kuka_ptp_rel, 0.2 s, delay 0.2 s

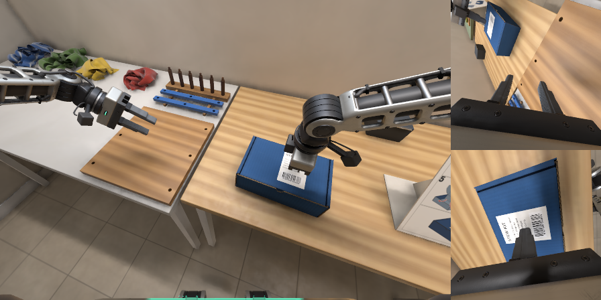R joints 100 43 -124 119 72 -68 14, 392 -198 120, 15 -13 -98, -90 40 -19, 0. L joints 96 47 -132 67 -11 61 160, 509 232 157, -1 -77 -64, 1 64 -77, 50. Torso joints 474. Base. Head 0 52. Camera 115 0 541, 62 0 -79, 0 -100 0

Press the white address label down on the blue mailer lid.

R: PTP_REL {A1 -1.88, A2 -0.11, A3 0.14, A4 -2.59, A5 1.25, A6 1.77, A7 -2.95}
R: GRIP(0.1)
L: PTP_REL {A1 0.03, A2 0.05, A3 -0.01, A4 0.07, A5 -0.02, A6 -0.02, A7 -0.01}
